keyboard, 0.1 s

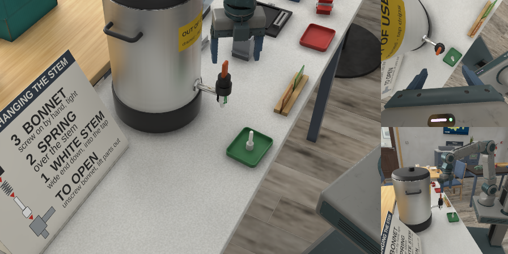R 110 820 983, 0 100 0, 99 0 10, 87. Camera 1105, 1 73 68, 100 -1 0

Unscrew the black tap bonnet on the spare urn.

> a4 f7 w7 e3 x27
